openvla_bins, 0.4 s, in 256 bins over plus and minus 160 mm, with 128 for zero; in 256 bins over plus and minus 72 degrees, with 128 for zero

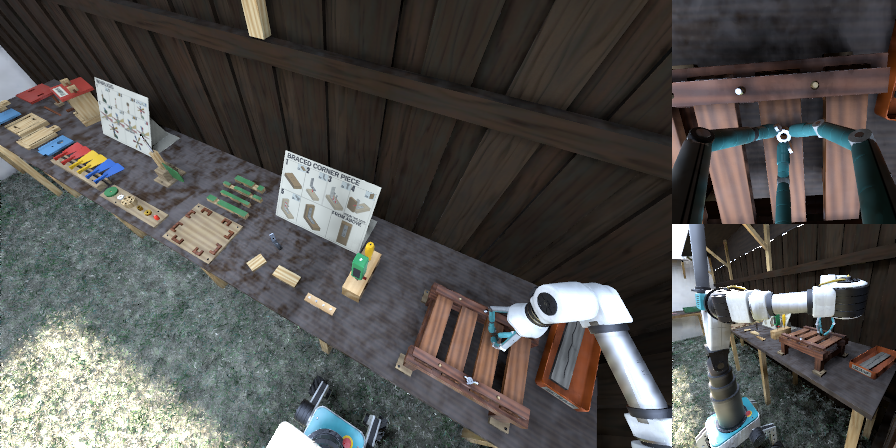R 473 329 800, 0 57 82, 44 73 -51, 14, tips 0 -14 198, 12 7 197, -11 5 197. Base. Camera 987, -1 -57 -82

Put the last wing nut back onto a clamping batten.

128 126 125 128 128 128 0 128 128 128 128 129 129 128 128 128 128 128 128
